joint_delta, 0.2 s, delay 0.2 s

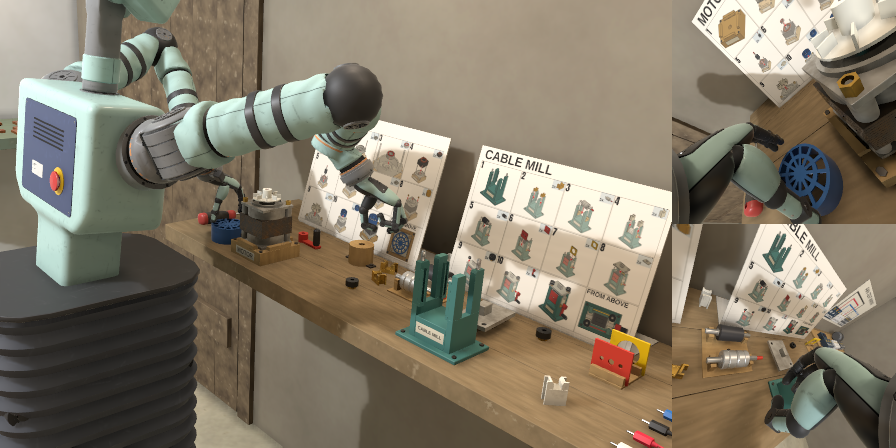R joints 115 87 -116 130 -146 98 -88, 432 -343 153, 0 0 -100, 60 -80 0, 9, tips 14 24 91, 14 55 92, 5 36 62. L joints 111 50 -120 135 -161 85 -69, 405 139 63, 0 0 -100, -97 -22 0, 81, tips 13 10 103, 18 -89 104, 3 -89 105. Torso joints 252. Base. Camera -533 -1280 612, 64 70 -32, 75 -66 6

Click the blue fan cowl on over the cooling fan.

R500500500500500500500501t500500500i500500500m500500500 L499498501496502498499500t500500501i500500500m500500501
